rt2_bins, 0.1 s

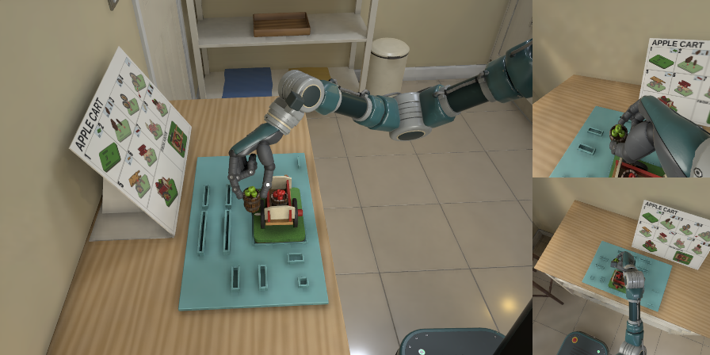R 642 -69 156, 0 59 -81, 100 1 0, 19, tips 15 22 124, 15 67 126, 6 45 63, -10 43 56, -22 41 51. Base. Camera 599 548 750, 1 -74 -67, -100 0 -2

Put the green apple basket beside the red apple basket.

0 119 114 132 128 128 128 245 128 128 128 128 128 128 128 128 128 128 128 128 128 128 128 128 128 128
